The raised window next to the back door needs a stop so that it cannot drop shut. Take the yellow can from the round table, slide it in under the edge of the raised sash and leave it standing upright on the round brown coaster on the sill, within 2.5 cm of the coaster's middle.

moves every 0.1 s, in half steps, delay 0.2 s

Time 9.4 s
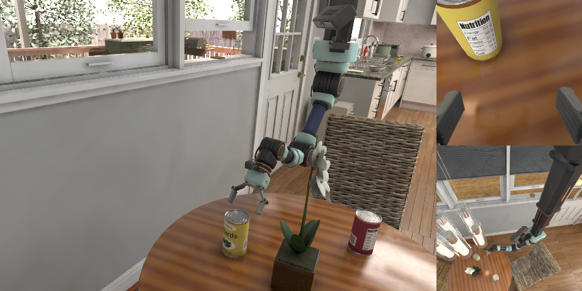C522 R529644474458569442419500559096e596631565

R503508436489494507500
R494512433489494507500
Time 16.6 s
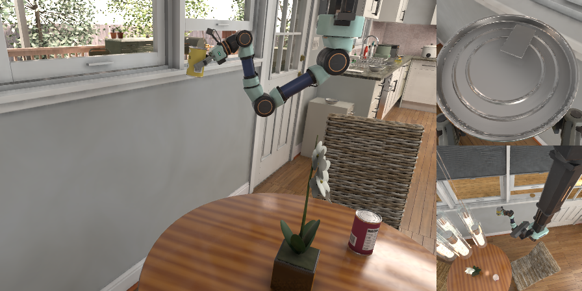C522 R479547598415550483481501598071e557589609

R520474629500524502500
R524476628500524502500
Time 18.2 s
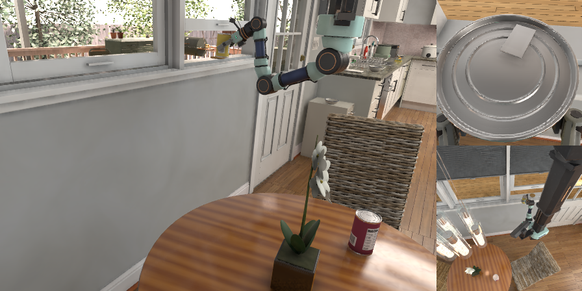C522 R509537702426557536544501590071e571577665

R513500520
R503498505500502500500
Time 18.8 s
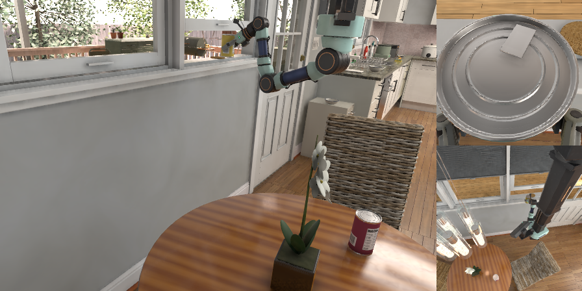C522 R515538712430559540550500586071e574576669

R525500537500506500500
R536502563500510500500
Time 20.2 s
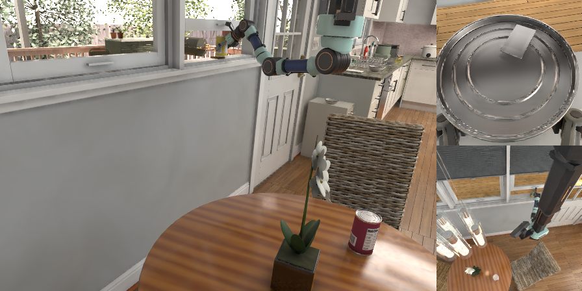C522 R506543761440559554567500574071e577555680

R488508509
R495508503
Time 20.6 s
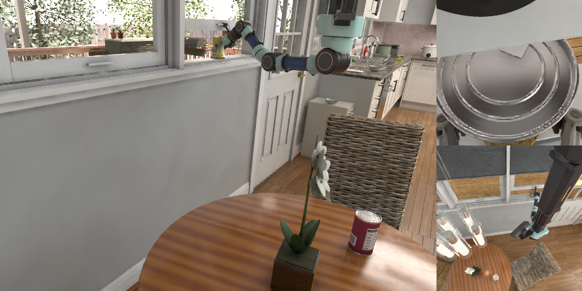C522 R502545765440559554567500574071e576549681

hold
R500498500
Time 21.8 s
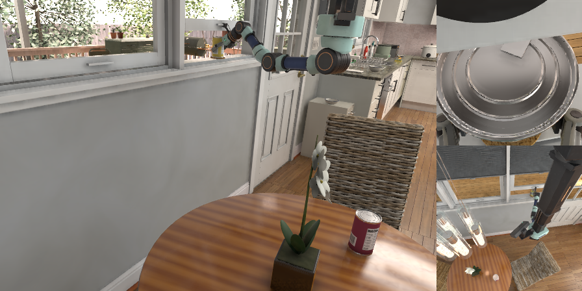C522 R502545765440559555567500574071e576550681

hold
hold
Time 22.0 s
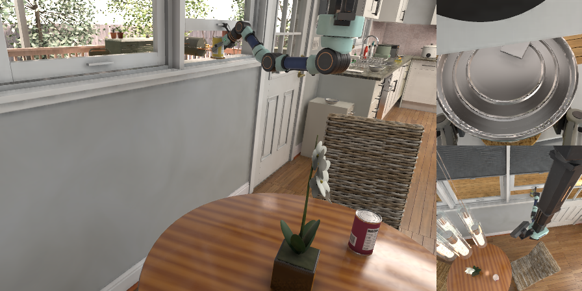C522 R502545765440559555567500574077e576550681

hold
R501500498
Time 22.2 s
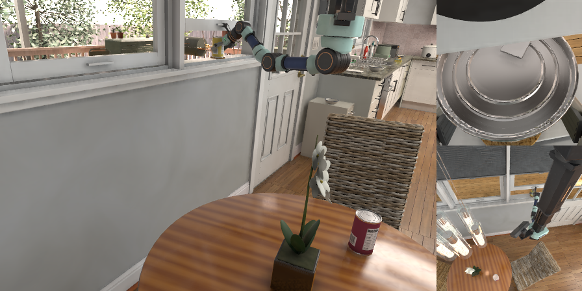C522 R502545765440559555567500574096e576550681

R513502487
R527502473
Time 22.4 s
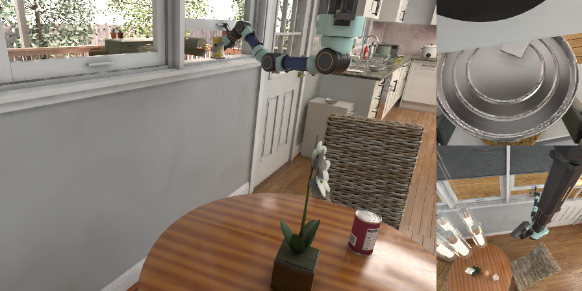C522 R502545765440559555567500574096e576550681

R542498459
R554492450
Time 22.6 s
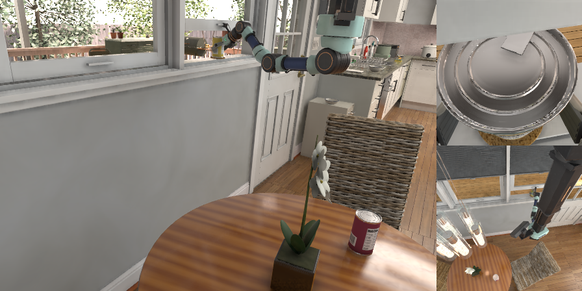C522 R503545764440559555567500574096e576552680

R566488439
R569486434
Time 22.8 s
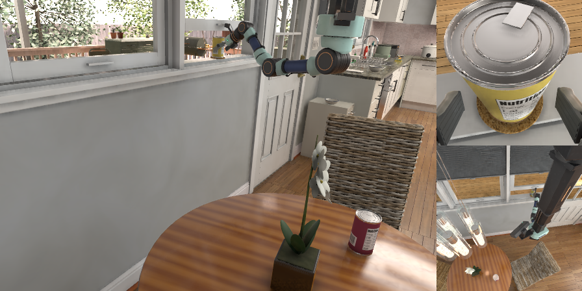C522 R507545760440558555567500574096e578558680

R565484437
R562484442
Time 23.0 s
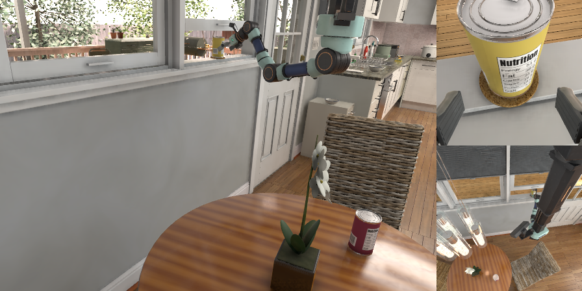C522 R514543754440558555568500574096e580565679

R549488455
R537490466
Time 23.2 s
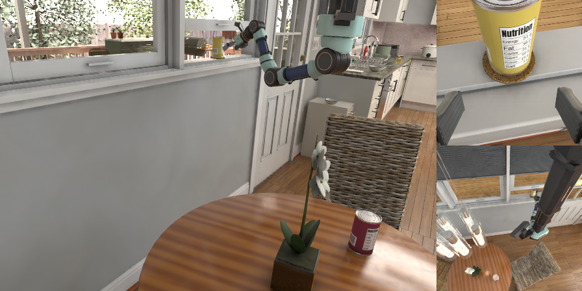C522 R521542747440558555567500574096e582570678

R520494481
hold
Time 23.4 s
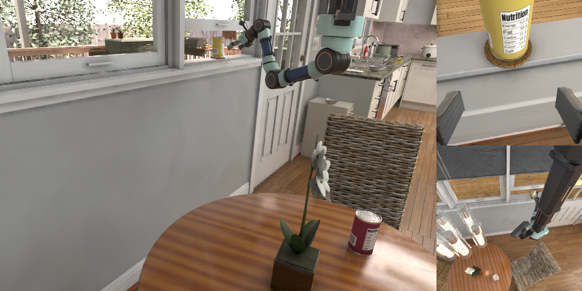C522 R527540742440558555568500574096e583573678

hold
hold
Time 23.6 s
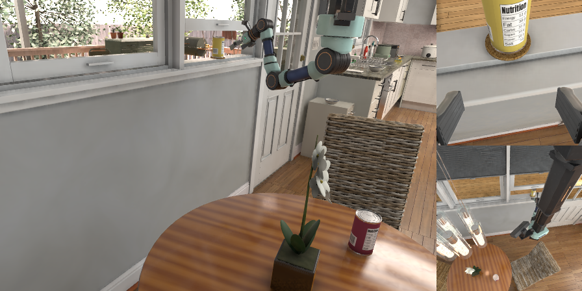C522 R529540740440558555567500574096e584573678

hold
hold
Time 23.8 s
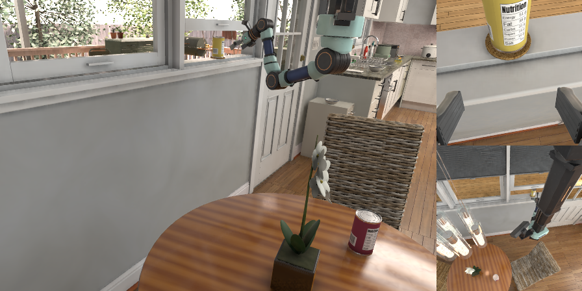C522 R529540740440558555567500574096e584573678

hold
hold
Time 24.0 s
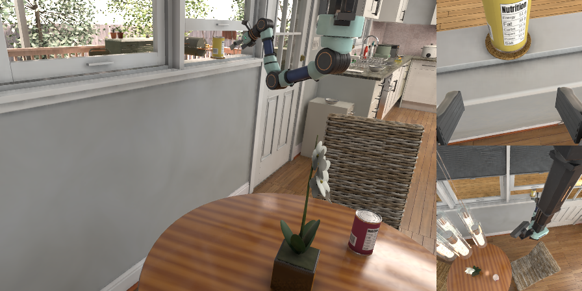C522 R529539740440559555567500574096e584573678

hold
hold
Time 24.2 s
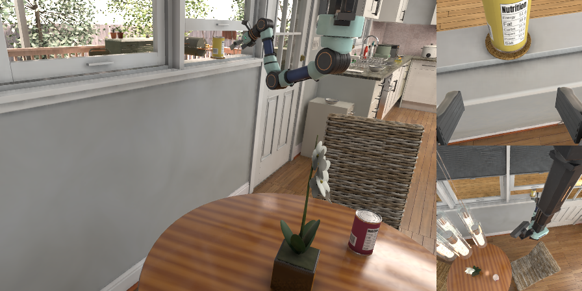C522 R529539740440559555567500574096e584573678

hold
hold
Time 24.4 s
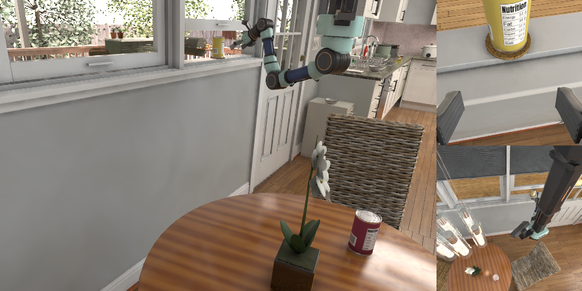C522 R529539740440559555567500574096e584573678

done
